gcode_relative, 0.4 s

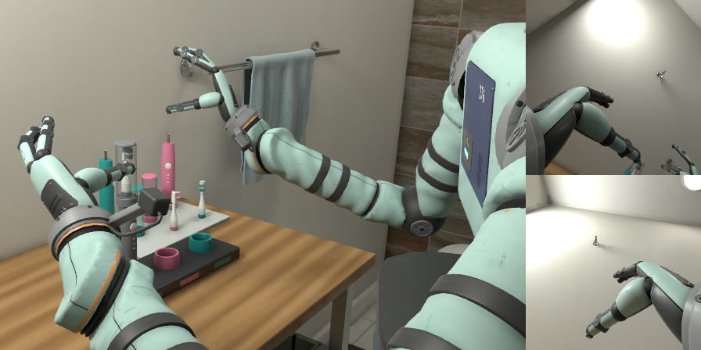R 531 -304 307, 98 18 9, -1 -37 93, 81, tips 13 -10 103, 18 89 104, 3 90 105. L 508 91 293, 4 -98 17, -89 -11 -44, 81, tips 13 10 103, 18 -89 104, 3 -89 105. Camera 212 715 482, 15 -94 -30, -98 -17 5

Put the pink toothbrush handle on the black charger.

T1 G91 G1 X74.5 Y1.4 Z-42.6 A-27.9 B20.7 C1.0 S80.6
T2 G91 G1 X0.2 Y-0.4 Z-0.1
